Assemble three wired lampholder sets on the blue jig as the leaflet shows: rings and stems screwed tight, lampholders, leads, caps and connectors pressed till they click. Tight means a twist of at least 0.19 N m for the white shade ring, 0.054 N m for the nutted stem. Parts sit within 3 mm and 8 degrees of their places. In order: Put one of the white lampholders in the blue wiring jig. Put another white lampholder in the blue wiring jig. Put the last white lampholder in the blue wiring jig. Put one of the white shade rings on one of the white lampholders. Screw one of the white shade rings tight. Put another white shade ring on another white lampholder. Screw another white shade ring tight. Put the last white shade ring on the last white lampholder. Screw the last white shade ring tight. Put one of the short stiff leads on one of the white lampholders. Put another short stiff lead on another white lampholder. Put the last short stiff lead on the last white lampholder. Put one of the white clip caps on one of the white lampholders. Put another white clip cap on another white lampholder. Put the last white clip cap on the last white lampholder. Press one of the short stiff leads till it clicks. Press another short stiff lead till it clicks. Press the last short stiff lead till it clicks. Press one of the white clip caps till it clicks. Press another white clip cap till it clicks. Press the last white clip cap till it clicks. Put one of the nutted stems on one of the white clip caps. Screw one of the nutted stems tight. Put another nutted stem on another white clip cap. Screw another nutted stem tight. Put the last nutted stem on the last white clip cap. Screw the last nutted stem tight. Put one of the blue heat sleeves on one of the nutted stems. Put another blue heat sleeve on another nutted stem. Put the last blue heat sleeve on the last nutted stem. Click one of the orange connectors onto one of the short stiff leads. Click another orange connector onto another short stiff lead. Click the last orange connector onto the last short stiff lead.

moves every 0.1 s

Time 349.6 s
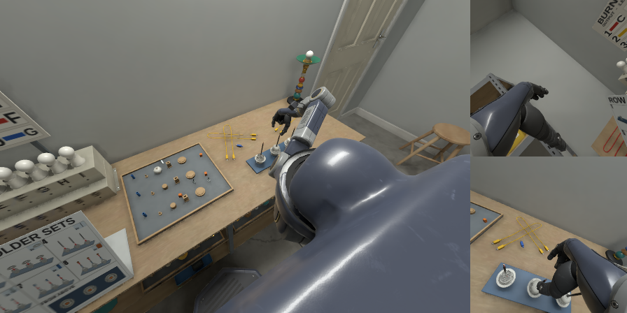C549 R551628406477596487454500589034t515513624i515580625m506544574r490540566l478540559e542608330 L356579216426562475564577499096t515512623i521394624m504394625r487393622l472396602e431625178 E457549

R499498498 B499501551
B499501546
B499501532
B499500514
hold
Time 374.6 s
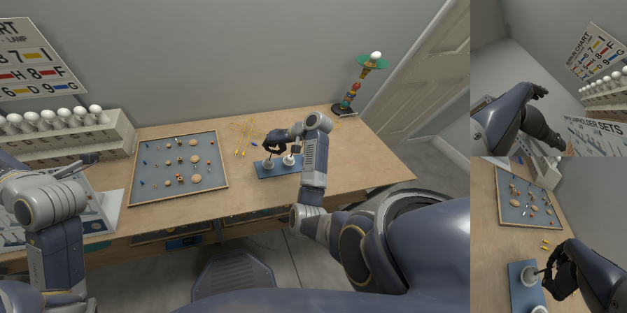C554 R540641361499600501413499550000t518537606i519553607m507545563r490544556l478542551e555625284 L371578297424562518554576465096t515512623i521394624m504394625r487393622l472396602e415623225 E489554

R501499499500500500500
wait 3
R501500499t502512493i503487492
R501500498t500502499i500497499
R501501498t500499500i500501500
R501501498t500497500i500503500
Rt500496500i500504500
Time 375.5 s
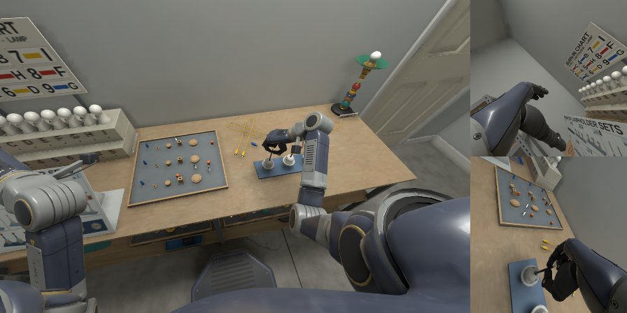C554 R541642361499600500413499550000t517536606i519554608m507545563r490544556l478542551e555625284 L371578297424562518554576465096t515512623i521394624m504394625r487393622l472396602e415623225 E489554

Rt500493500i499508500m500500502r500499501l500499501
Rt500491502i499511500m500499506r500500503l501498504
Rt500494501r500499504l501499503
Rt500498500i499505500m500500506r500498507l501498505
Rt500500499m499500506l500500503
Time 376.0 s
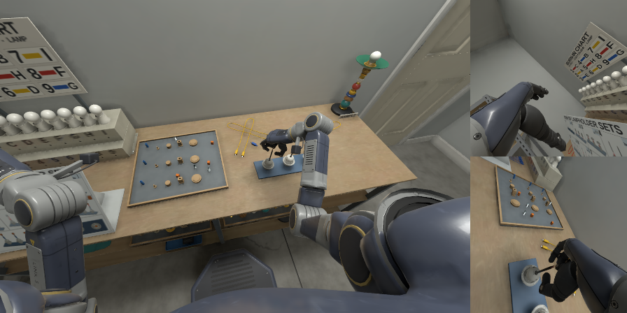C554 R541642361499600500413499550013t517527607i518566608m507544569r490542561l478540555e555625284 L371578297424562518554576465096t515512623i521394624m504394625r487393622l472396602e415623225 E489554

Rr500500503l500500503
Rr500500502l500500502
Rm500500501
hold
R504498500499501500500m500500501r500499501
R515494502499506500500l501499501
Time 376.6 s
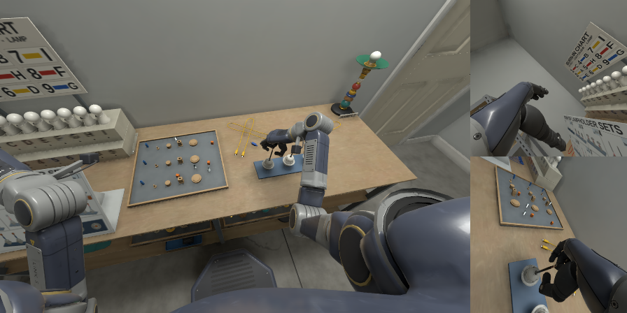C554 R541641361499600500414500550013t517527606i517567608m506543574r490541565l478540558e555625284 L371578297424562518554576465096t515512623i521394624m504394625r487393622l472396602e415623225 E489554

R526489504500511500500
R534486506500515499500
R537485506500517499500
R537485506500517500500
R533486505500515500500
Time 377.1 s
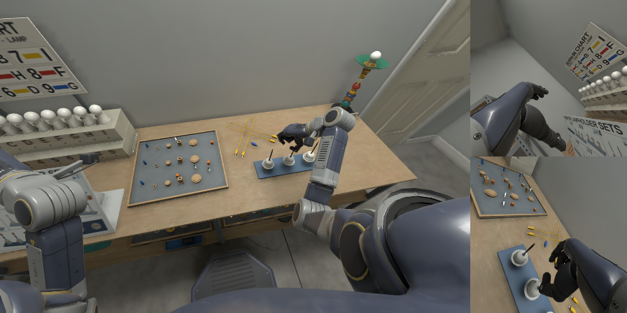C554 R558634364500600500430500572013t517527606i517567608m506543574r490540566l479539559e558623287 L371578297424562518554576465096t515512623i521394624m504394625r487393622l472396602e415623225 E489554

R526489503500512500500
R518492502500508499500
R508496500
R502499499500501500500
hold
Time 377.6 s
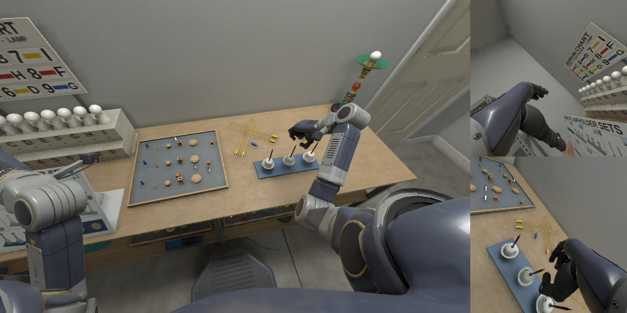C554 R566631366500600499440500580013t517527606i517567608m506543574r490540566l479539559e560622289 L371578297424562518554576465096t515512623i521394624m504394625r487393622l472396602e415623225 E489554

hold
hold
R500510500
R500520501
R499523501
R500519500
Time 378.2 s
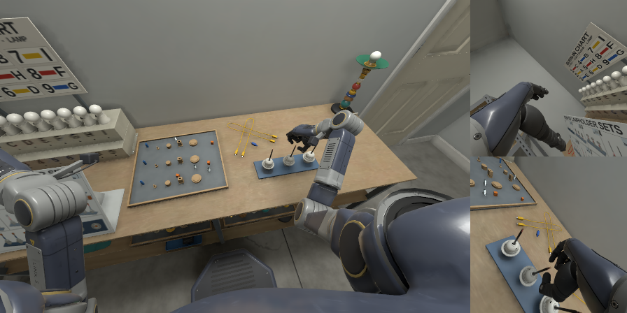C554 R566639366500600499440501580013t517527606i517567608m506543574r490540566l479539559e559624286 L371578297424562518554576465096t515512623i521394624m504394625r487393622l472396602e415623225 E489554

R500511499
hold
hold
Rt500504500i500496500
Rt500505500i501495500
Ri501495500
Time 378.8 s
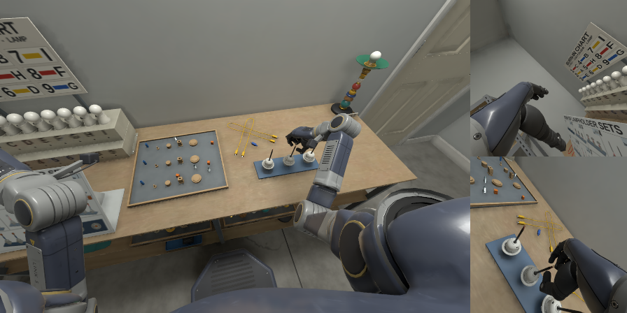C554 R566641366500600499440500580007t517531606i518564608m506543574r490540566l479539559e559624285 L371578297424562518554576465096t515512623i521394624m504394625r487393622l472396602e415623225 E489554

Ri501494500
Ri500495500
Rt500501500i500495500
Rt500502500i500494500
Rt500503500i501494500
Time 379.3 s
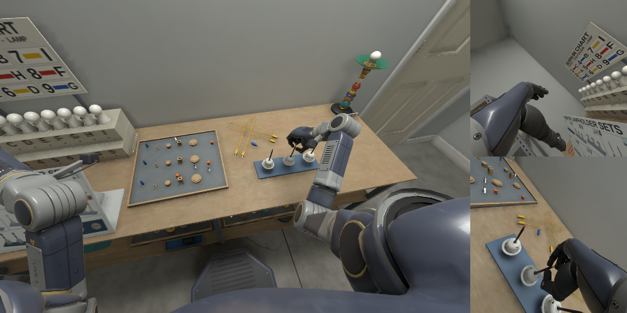C554 R566641366500600499440500580001t517534606i518556609m506543574r490540566l479539559e559624285 L371578297424562518554576465096t515512623i521394624m504394625r487393622l472396602e415623225 E489554

Rt500504500i501494499
hold
Rt500499499i500499499
Rt501507496i501492495m500500499r500500499l500500499
Rt502515491i503485490m500500497r500500497l500500497
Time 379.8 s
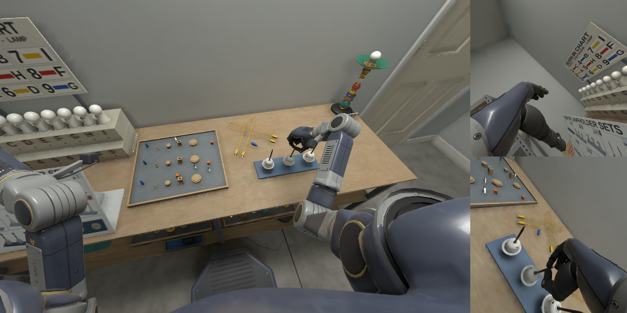C554 R566641366500600499440500580000t517536606i519552608m506543573r490540565l479539559e559624285 L371578297424562518554576465096t515512623i521394624m504394625r487393622l472396602e415623225 E489554

Rt503520487i504482486l501500497
Rm500500497r500500497
Rt502516490i504484488m500500497r500500497l501501497
R500500498t501512494i502487492m500500497
R500502498t501509496i502490494m500500497r500500497
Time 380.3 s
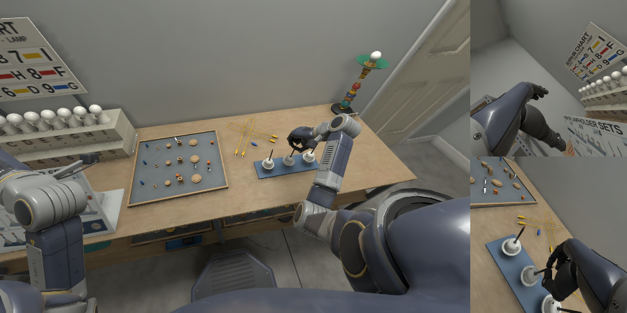C554 R566641366500600500440500580000t518537606i519552608m506543569r491540561l479540554e559624285 L371578297424562518554576465096t515512623i521394624m504394625r487393622l472396602e415623225 E489554

R501503498m500500497r500500497l500500498
Rt501510495i502489493m500500497l500500498
Rt502512493i503487492m500500497r499501497
R500502499t502514491i503485490m500500497l500501499
Rt502516490i504484489m500501498
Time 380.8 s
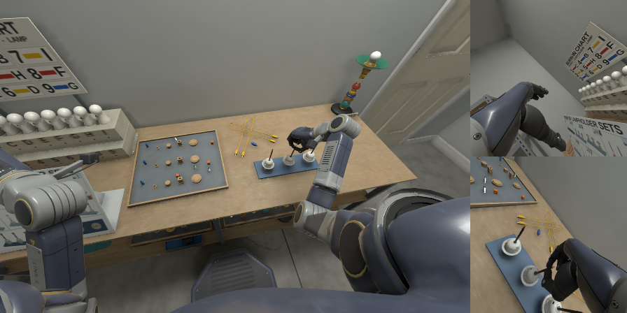C554 R566641366500600500440500580000t518536606i519552608m506544564r490541557l479540552e559624285 L371578297424562518554576465096t515512623i521394624m504394625r487393622l472396602e415623225 E489554

Rt502519488i504481486r500501499l500501499
R501501498t502520487i504481485m500501499l500501499
R501499498499501500500r500502499
R501499499499508500500
R501499499500513500500t502518488i504482487
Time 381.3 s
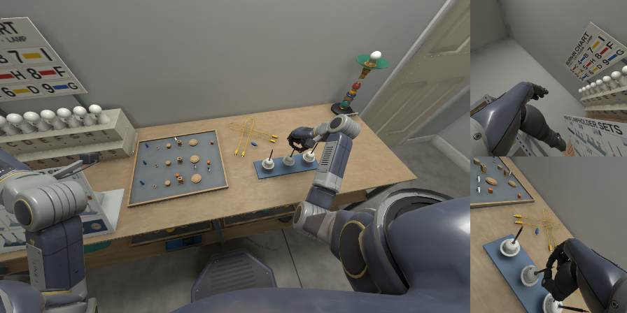C554 R566641366499600499447500585000t518537606i519552608m506545563r490543556l478542551e558625284 L371578297424562518554576465096t515512623i521394624m504394625r487393622l472396602e415623225 E489554

R500501498500510499500t502515490i503485489r500501499
R500502498t502514491i503485490
Rt501511494i502488493m500501499
R501502499t501513492i503486491
Rt501515491i503485490
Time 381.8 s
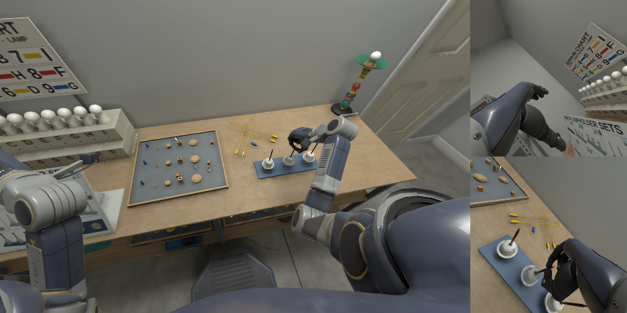C554 R566641366500600500452500588000t518537606i519552608m506546562r490543555l478542551e557626282 L371578297424562518554576465096t515512623i521394624m504394625r487393622l472396602e415623225 E489554

Rt502517489i503483487m500500501
Rt503520487i505480485
R501504499
R501507499
R501509498
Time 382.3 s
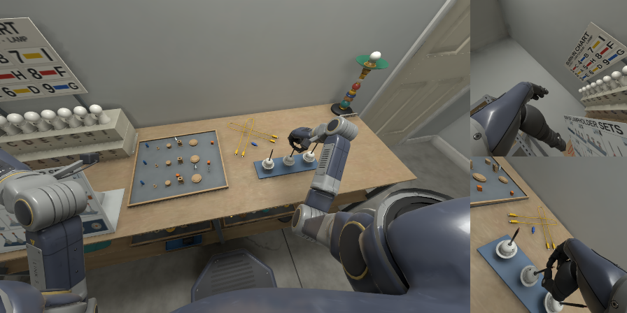C553 R566641367500600500452500588000t518537606i519552608m506546563r490543555l478542551e558626283 L371578297424562518554576465096t515512623i521394624m504394625r487393622l472396602e415623226 E489554

R501512497
R501514498
R501500500500500500500
R501499499499500500500
hold
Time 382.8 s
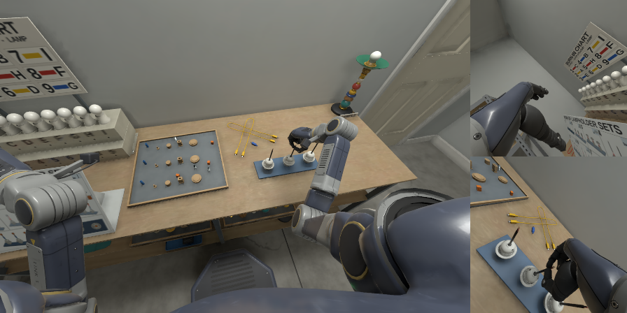C554 R566641367500600500452500588000t518536606i519552608m506546563r490543555l478542551e557626282 L371578297424562518554576465096t515512623i521394624m504394625r487393622l472396602e415623225 E489554

hold
hold
hold
R501501498t502518489i504483487
R501500497499499500500t501508496i502492495
Rt500499500i500501500
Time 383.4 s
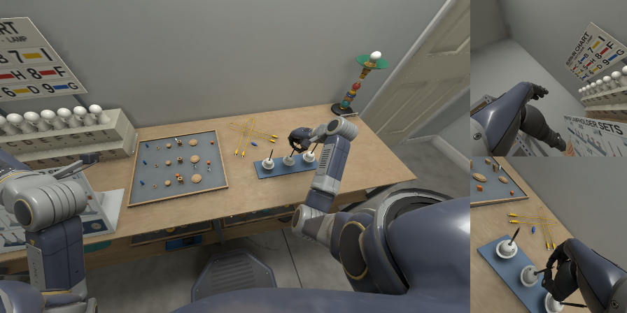C554 R566641366500600500452500588000t518536606i519552608m506546563r490543555l478542551e557626282 L371578297424562518554576465096t515512623i521394624m504394625r487393622l472396602e415623225 E489554

Rt500498500i500502500
Rt500496500i500503500
Rt500496500i499504500
Rt500491501i498513500m500499504r500498504l500499503
Rm500498507
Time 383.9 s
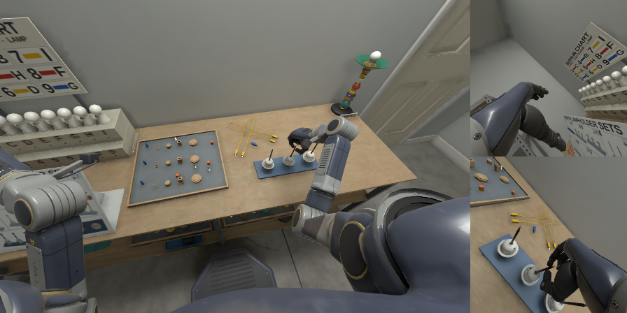C554 R566642366500600499451501587006t518531606i518559608m506545564r490543556l478541551e557626282 L371578297424562518554576465096t515512623i521394624m504394625r487393622l472396602e415623225 E489554

Rt500497500m500498507r500498507l501498506
Rm500499507r500500504l500499504
Rr500500504l500500503
Rm500500503r500500502l500500502
Rr500500502
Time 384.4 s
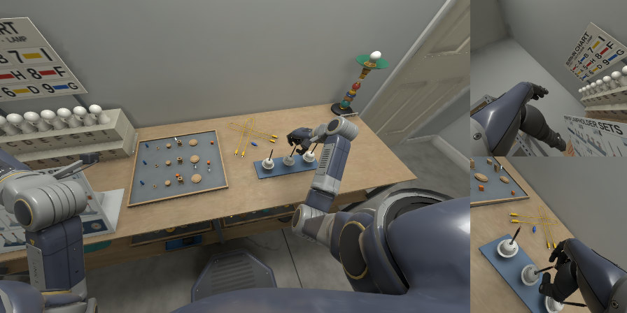C554 R566642366500600499451501587012t518528606i517567608m506543574r490541564l478540558e557626282 L371578297424562518554576465096t515512623i521394624m504394625r487393622l472396602e415623225 E489554

Rr500500502
Rl501500501
R509496501500502500500r500499501
R520491503500503500500r500499501l500500501
R530487504500504500500
R536485505500505501500
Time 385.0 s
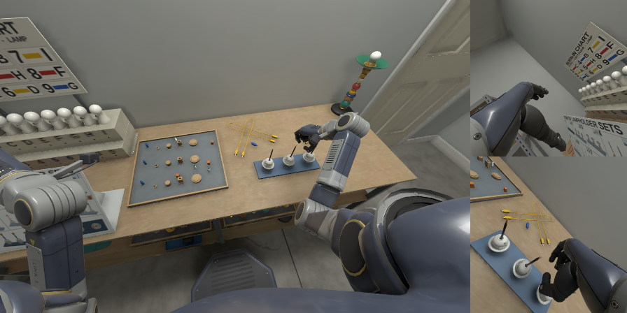C554 R576638368500600499456501590013t518528606i517567608m506543574r490540566l478539559e560624286 L371578297424562518554576465096t515512623i521394624m504394625r487393622l472396602e415623225 E489554

R538485506500505500500
R536485505500505500500
R529487504500504500500
R521491503500503500500
R512495501
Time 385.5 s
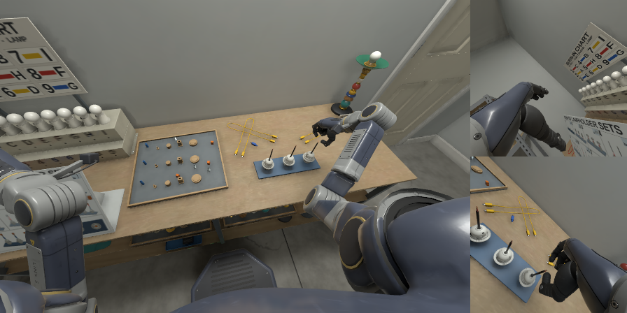C554 R591631371499600499463501593012t518528606i517567608m506543574r490540566l478539559e567618294 L371578297424562518554577465096t515512623i521394624m504394625r487393622l472396602e415623225 E489554

hold
R500499499
hold
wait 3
R499499499
hold
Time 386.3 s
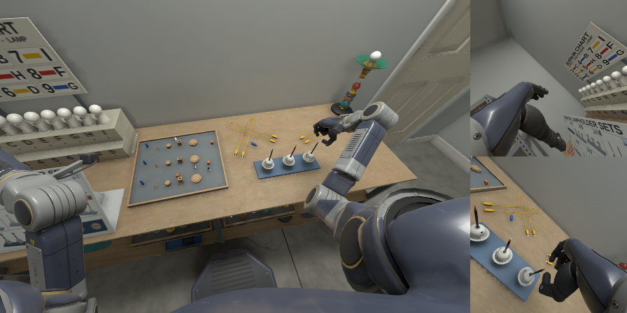C554 R592631371499600499463501593012t518528606i517567608m506543574r490540566l478539559e568618294 L371578297424562518554576465096t515512623i521394624m504394625r487393622l472396602e415623225 E489554

hold
hold
R501510500
R501520501
R501523501
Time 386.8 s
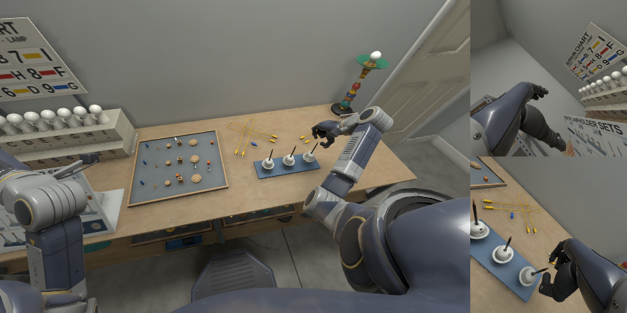C554 R592637372499600499463501593013t518528606i517567608m506543574r490540566l478539559e567618293 L371578297424562518554576465096t515512623i521394624m504394625r487393622l472396602e415623225 E489554

R500519500
R500511499
hold
hold
hold
Rt500505500i501494500
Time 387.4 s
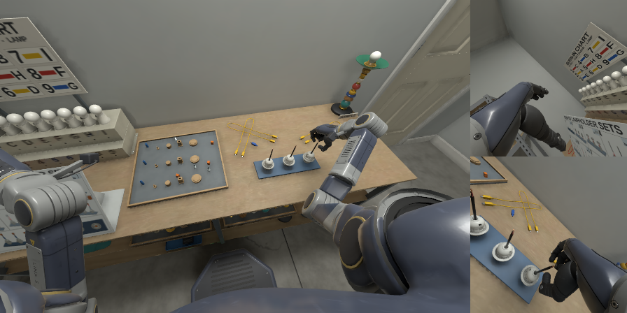C554 R592641372499600499463501593012t518528606i517567608m506543574r490540566l478539559e566620291 L371578297424562518554577465096t515512623i521394624m504394625r487393622l472396602e415623225 E489554

hold
hold
Ri501494499
Ri501494500
Rt500501500
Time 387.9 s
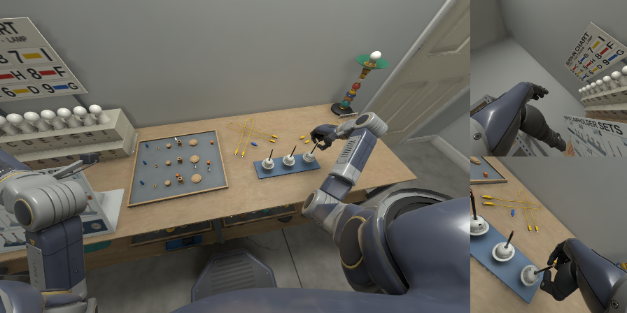C554 R592641372500600499463501593002t518533606i519557608m506543574r490540566l478539559e566620291 L371578297424562518554576465096t515512623i521394624m504394625r487393622l472396602e415623225 E489554

Rt500503500i500495500
Rt500504500i500495500
Rt500504500i500495499
Rt500501500i500499500
Rt501506496i502493495m500500499r500500499l501500499
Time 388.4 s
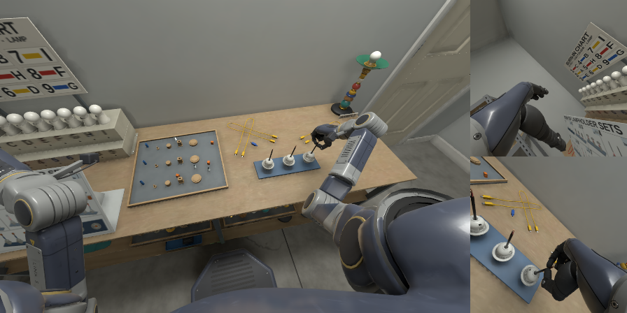C554 R592641372499600499463501593000t518536607i519553609m506543574r490540566l478539559e566620291 L371578297424562518554576465096t515512623i521394624m504394625r487393622l472396602e415623225 E489554

Rt502514491i503486490m500500497r500500497l501500498
Rt503519487i504481485l501500497
Rm500500497r500500497
R500499498t502520487i504480485m500500497r500500497l500500498
Rt502516491i504483489m500500497r500500497l500500498
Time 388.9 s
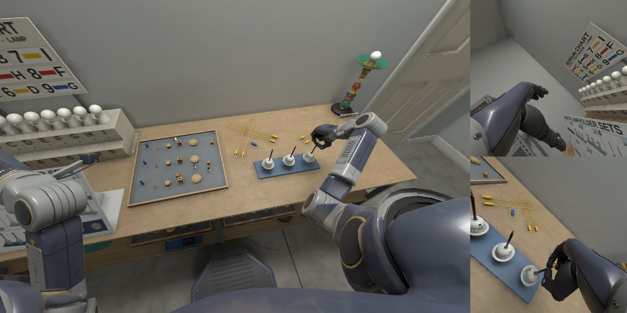C554 R592641372499600499463501593000t518537606i519553608m506543569r490540562l479540556e566620291 L371578297424562518554576465096t515512623i521394624m504394625r487393622l472396602e415623225 E489554

R499501498t501511494i502487492m500500497r500500497l500500498
R499502498t501509495i502490493m500500497r500500497l500501498
R500502498m500500497l500501498
Rt501511494i502488492m500500497r500501497l500501498
Rt501513492i502486491m500501498l500501498
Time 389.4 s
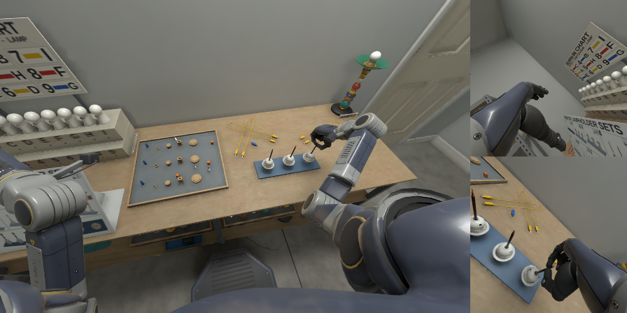C554 R592641372499600499463500593000t518537606i519552608m506543564r490540558l479541552e566620291 L371578297424562518554576465096t515512623i521394624m504394625r487393622l472396602e415623225 E489554

Rt502515491i503485490m500501498
Rt502517489i504483488m500501499r499501499l500501499
R500503498t502520487i504481485m500501499
R500505498r499502499
R500508498
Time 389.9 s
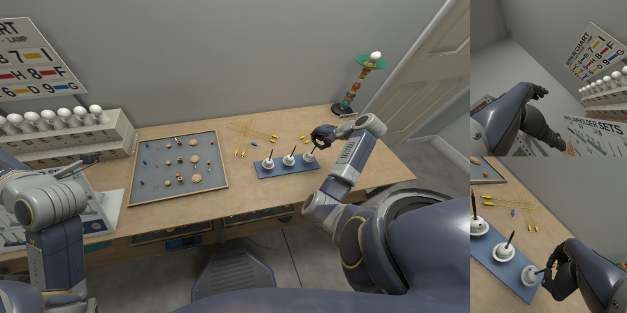C553 R592641372500600500463500593000t518537606i519552608m506545563r490542556l478542551e566620291 L371578297424562518554576465096t515512623i521394624m504394625r487393622l472396602e415623226 E489554

R501510498
R501512498
R501514498
R501500499499500500500
hold
